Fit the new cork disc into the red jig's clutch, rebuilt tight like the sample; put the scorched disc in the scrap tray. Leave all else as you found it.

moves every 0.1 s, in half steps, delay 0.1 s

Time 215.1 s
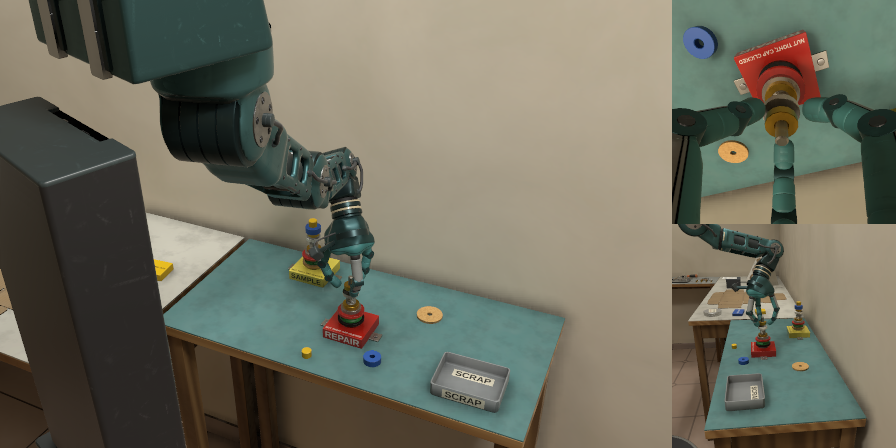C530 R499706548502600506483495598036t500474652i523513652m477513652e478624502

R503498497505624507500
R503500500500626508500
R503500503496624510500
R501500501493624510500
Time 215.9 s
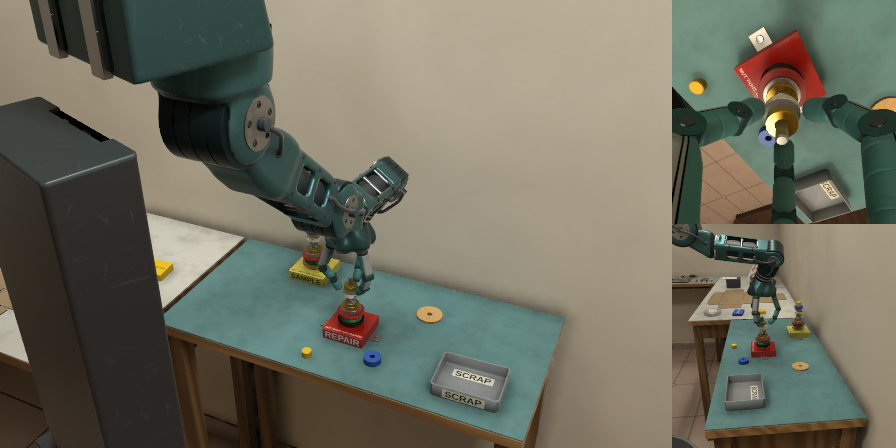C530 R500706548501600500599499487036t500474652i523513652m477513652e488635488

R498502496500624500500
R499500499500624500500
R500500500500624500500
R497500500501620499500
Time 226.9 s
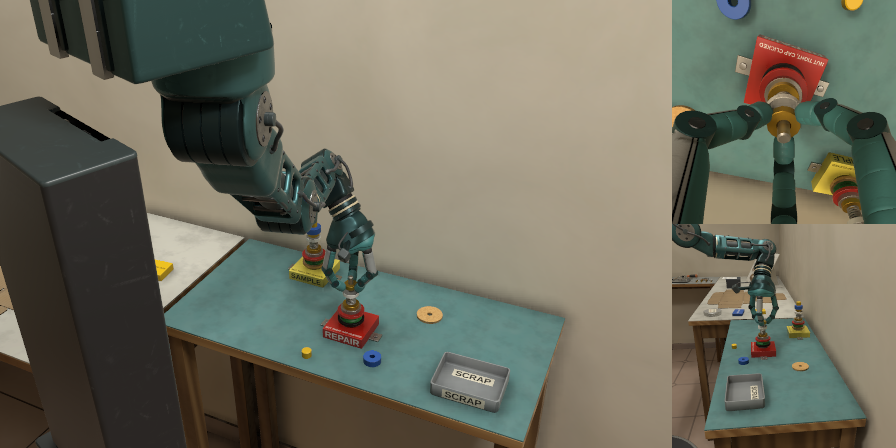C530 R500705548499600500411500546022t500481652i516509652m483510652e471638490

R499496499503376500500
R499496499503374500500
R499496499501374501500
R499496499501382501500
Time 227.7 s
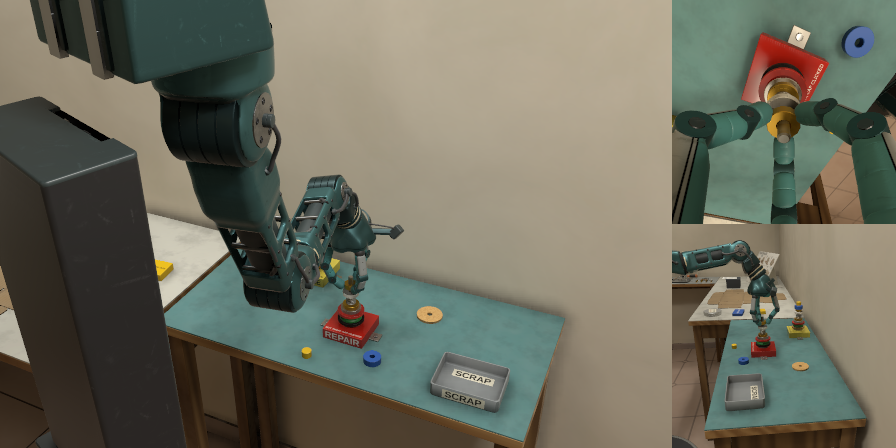C530 R500705548501600499450499413022t500481652i516509652m483510652e471650470

Ri478486485m522486486
Ri478485485m521486486
Ri478485485m521486486
R500494500500500500500i478485485m521486486
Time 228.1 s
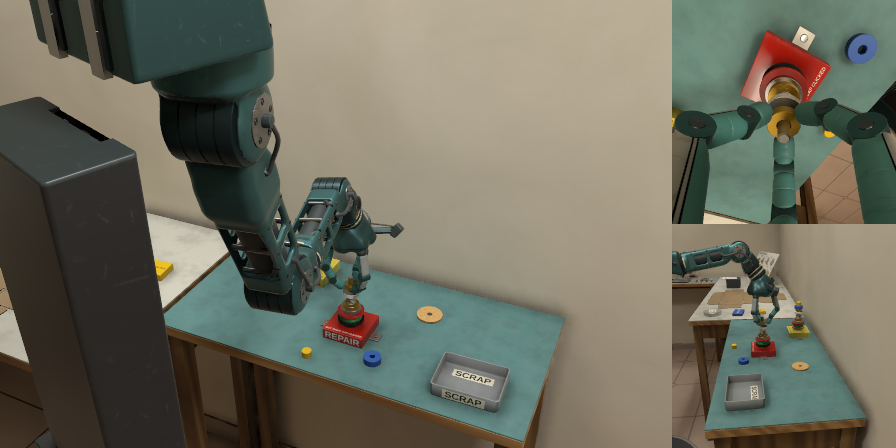C530 R500705548500600500451500413022t500481652i516510652m483510652e472650469

R500490500i478485485m521486486
Ri478485485m521486486
Ri478485485m521486486
Ri478485485m521485486
Ri478485485m521485486
R500498497i478485485m521485486
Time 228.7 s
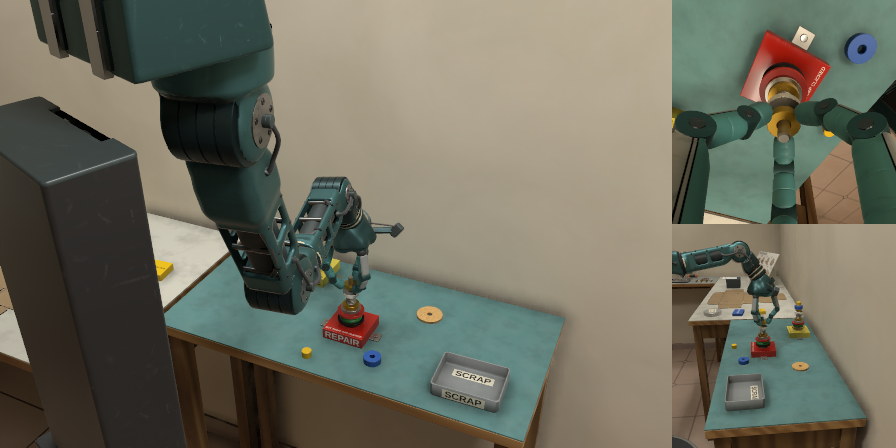C530 R500705548500600500451499413022t500481652i516510652m483510652e472650469

Ri478485485m521485486
Ri478485485m521485486
Ri478485485m521485486
Ri478485485m521485486
R499496499t500510496i489492494m511492494
R500492500t500499500i499500500m501500500
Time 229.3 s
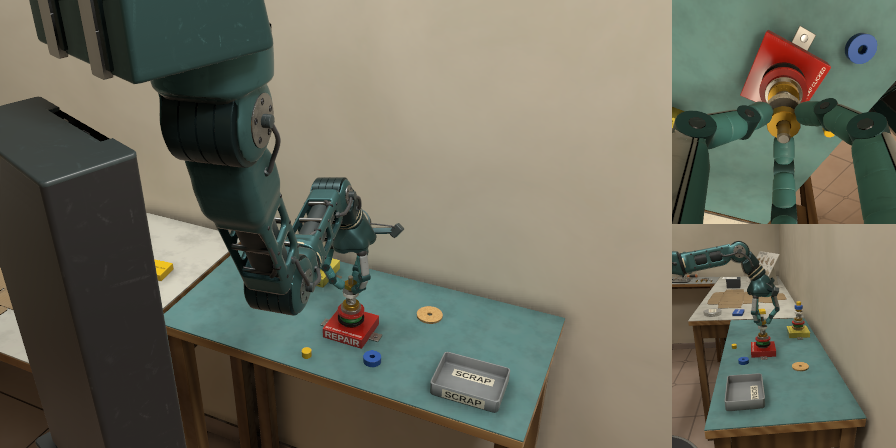C530 R500705548500600500451500413022t500480652i517510652m483510652e472650469

R499490501500504500500i501500500m499500500
R499492501500512500500t500499500i501501500m499501500
R499496499500530500500t500498499i501501499m499501499
R499500499499556501500t500497500i501501499m498501499
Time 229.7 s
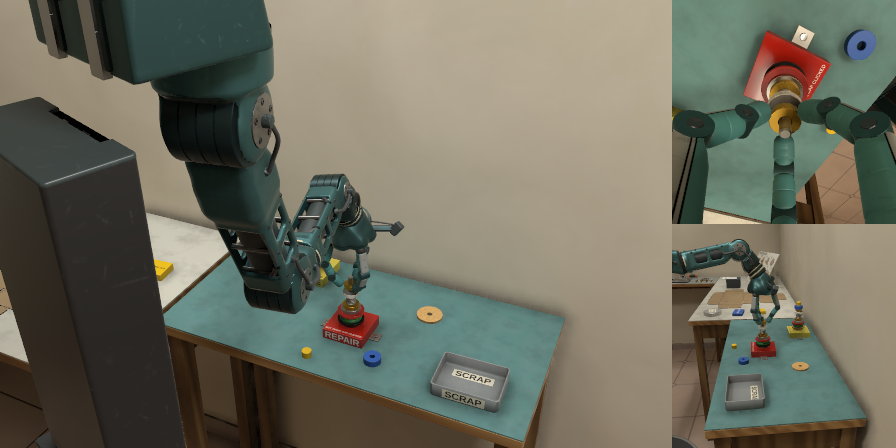C530 R500704548500600500443500418027t500479652i519511653m481511652e471650470

R499502499499584501500t500496500i504502500m496502500
R500502500500606500500
R500502500499618499500t500498500
R500500503499624499500t500499500
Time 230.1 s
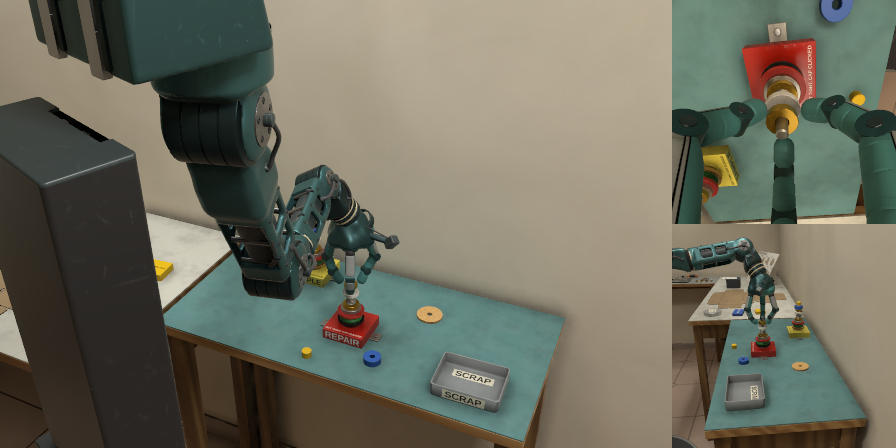C530 R500704548499600500404499473034t500475652i522513653m478513652e470646478

R500500503500626500500
R500500503500624500500
R500500500499608499500
R501498499499578499500
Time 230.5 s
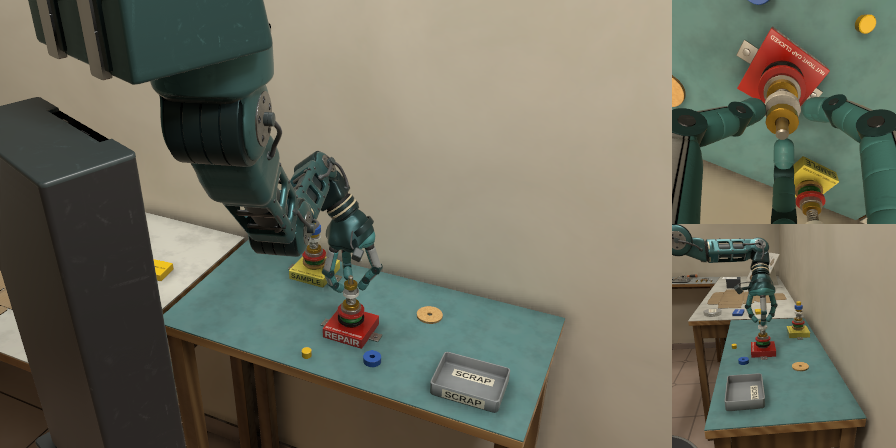C530 R500704548500600501416500554035t500474652i523513653m478513652e472635493

R501500499500546500500
R500500500500520500500
hold
hold
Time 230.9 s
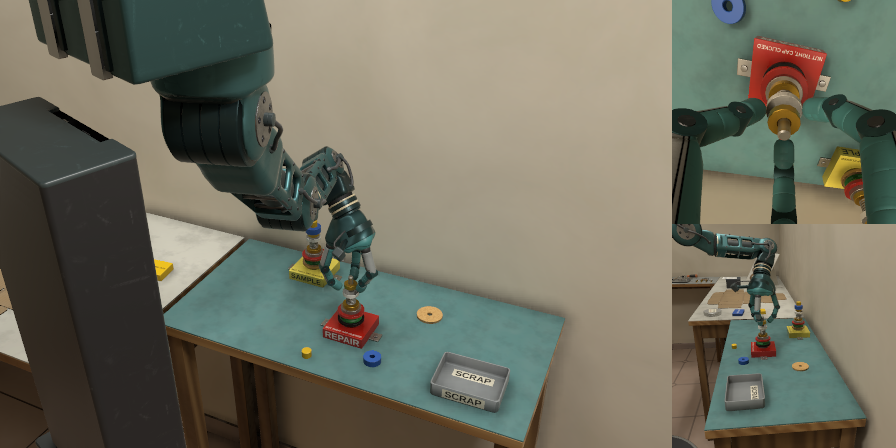C530 R500704548500600500429500571035t500474652i523513653m478513652e474631497

hold
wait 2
R501502501
R503504500
hold
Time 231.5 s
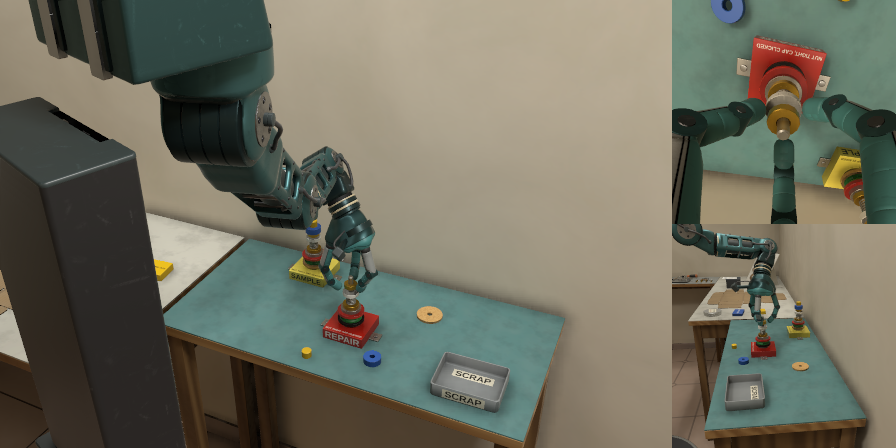C530 R500705548500600500429500570035t500474652i523513653m478513652e474631498

R500502500
hold
hold
Rt500504500i495497500m504498500
R500500500500498500500
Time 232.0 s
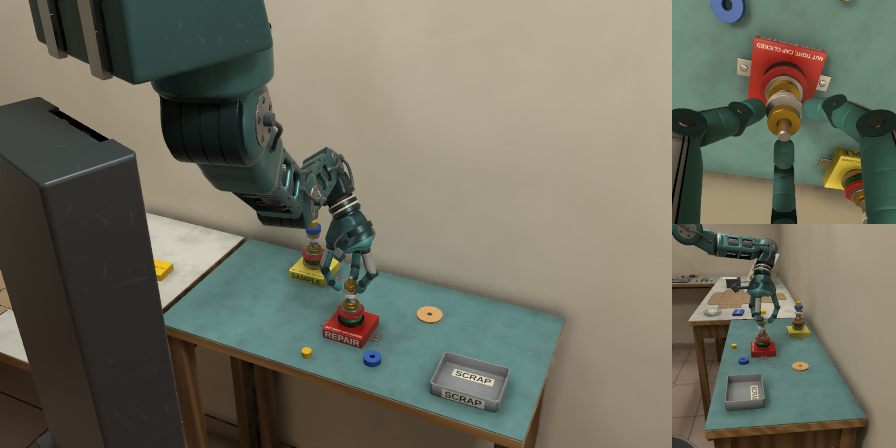C530 R500705548500600500429500570035t500474652i523513653m478513652e474630498

Rt500504500i495497500m504498500
R500500500500496500500t500504500i495497499m504498500
R500500500500492500500t500502500i499500499m504498500
R500500500500484500500t500499500m504498500
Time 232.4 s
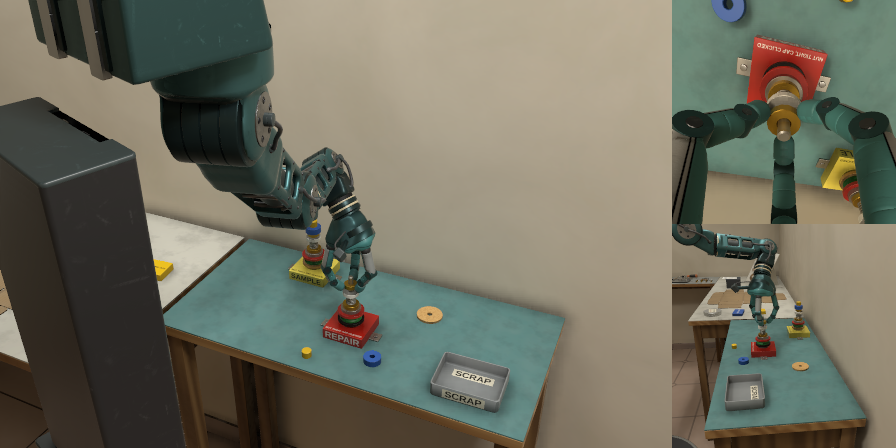C530 R500705548500600500427500569026t500479653i518511653m482510653e474631498

R500500500500460500500t500504498i493496497m505497497
R500500500500432500500t500512495i484491493m513493493
R500500497500404500500t500515494i480488490m516491491
R500498497501386501500t500514494
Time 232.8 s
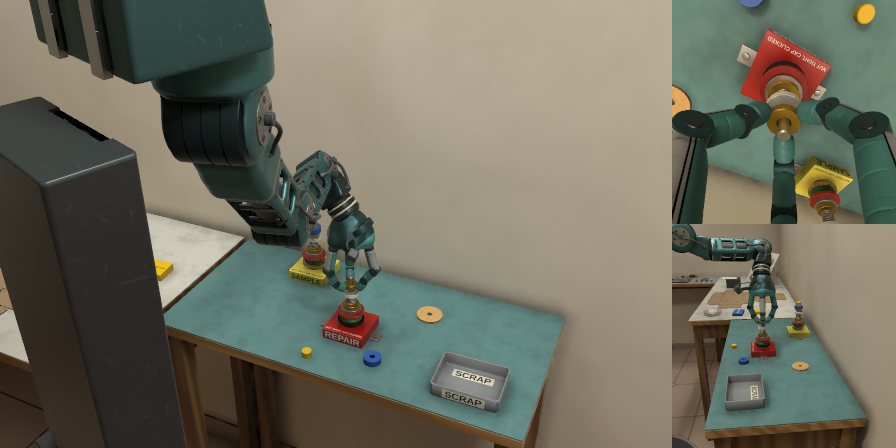C530 R500705548500600500405500530023t500480652i518510653m485509652e471639489

R500496497500378500500t500515493i480488489m516491491
R501496499500376500500t500517492i479487487m518490489
R501496499500378500500t500518491i477486485m521488487
R501496499503382500500t500519490i476485484m522488486
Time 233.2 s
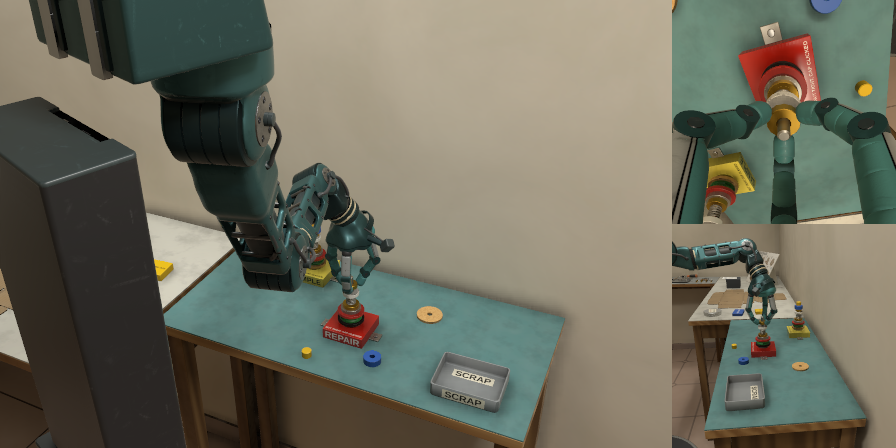C530 R499705548499600499410499457022t500480652i517510652m485509652e470646478

R501498499503406500500i476485485
R503498500503436500500i476485485
R504500501501466501500
hold
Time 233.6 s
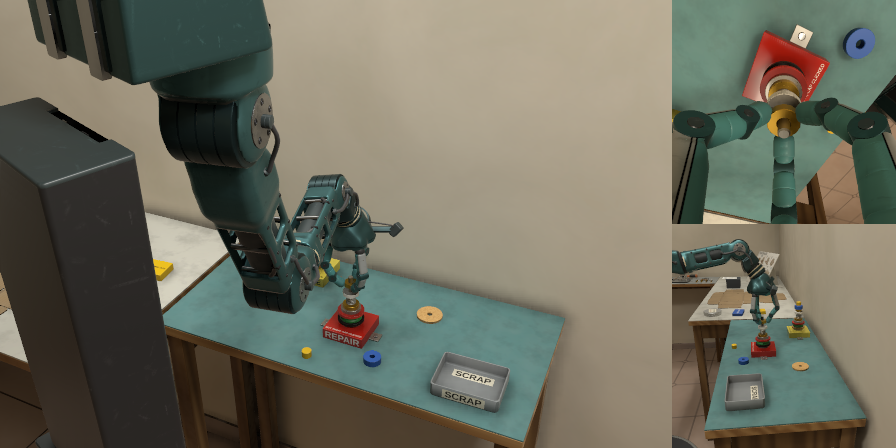C530 R499704548500600500451500413022t500480652i517510652m485509652e471650470

R501500501
hold
hold
R503490500499504501500i476485485
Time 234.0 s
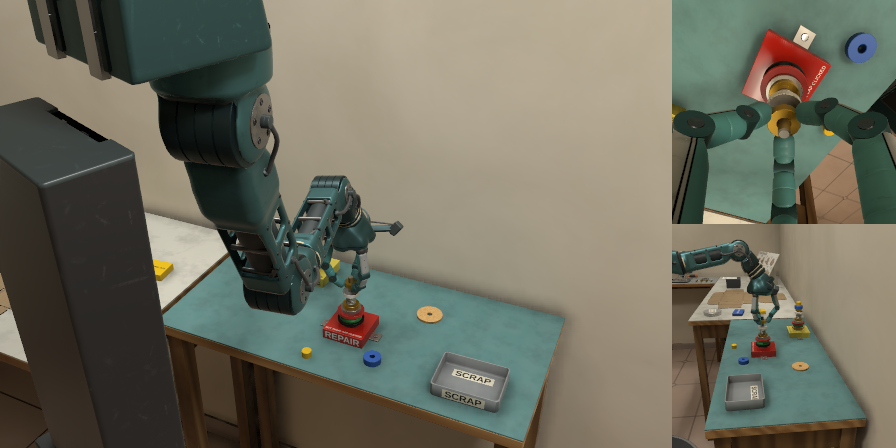C530 R499704548500600500452500412022t500480652i517510652m485509652e472650469

R503478500499508501500i476485485
R501460501500512500500i476484485
R503446500500512500500i476484485
R513446495500512500500i476484485
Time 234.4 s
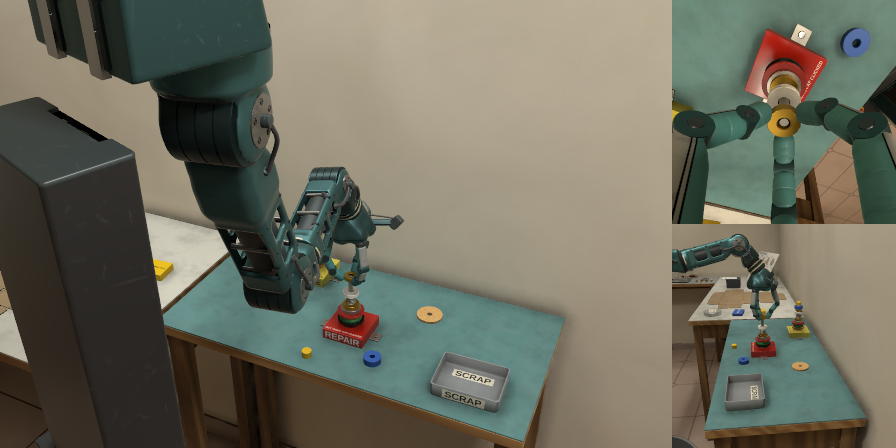C530 R500697548500600500446501416022t500480652i517510652m485509651e471650470

R521460489499512501500t500517492i478485486m519489489
R536488482499512501500t500514494i482487489m515491492
R550516475499512501500t500513494i483488490m514492492
R558542469499512501500i483488490
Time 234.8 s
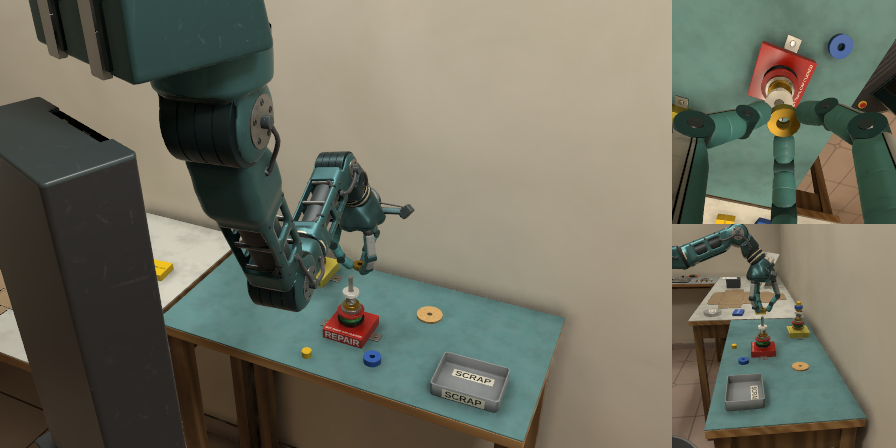C530 R505693545500600500440500420022t500480652i517510652m485509652e473650471

R562558465500510500500i483488490
R565570465500510500500i483487490
R565574465500512500500t500516492i481486488m516491490
R561574469501512499500t500518492i478485487m519489489
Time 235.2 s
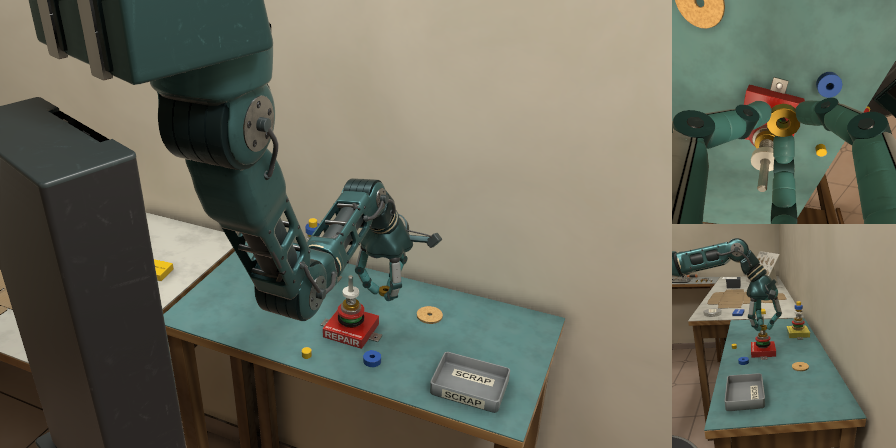C530 R520707538499600500434499425022t500480652i517510652m485509651e477651467

R555576470501510499500t500520490i476483484m521488487
R544578476499510499500i476483484
R532578483499510499500i477483484
R518568492501510499500i477483484
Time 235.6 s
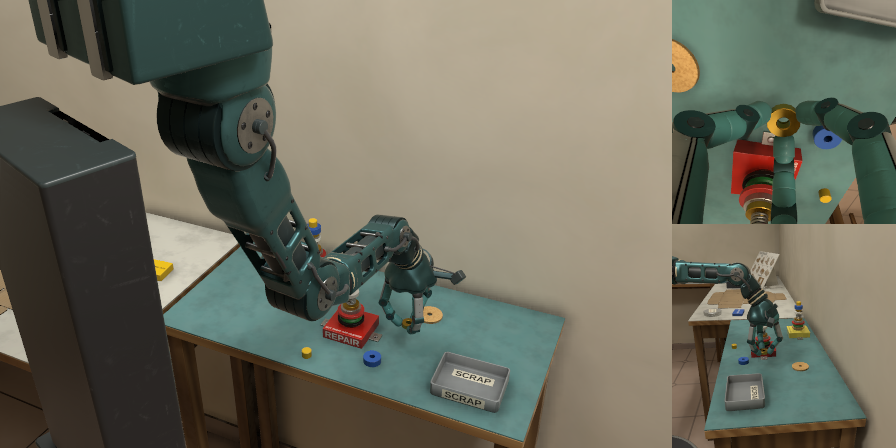C530 R529723533499600499428499430022t500480652i517510652m485509651e482649467

R507556495501510499500i477483484
R501538499501508499500i477483484
R499522501i477483484
R499510501t501518491i479484486m518490489
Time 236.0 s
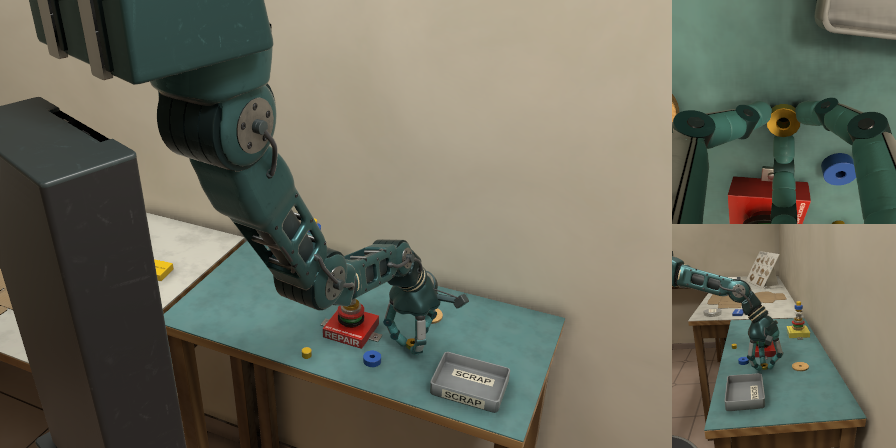C530 R530732532499600500425499434022t500480652i517510652m485509651e484648470

Rt501514494i484486490m513492493
Rt501514494i484486490
Rt501514494i484486490
Rt501512495i487489492m511494494
R500500497500502500500t500504498i495496497m504497498
Rt500499500i501500500m499500500
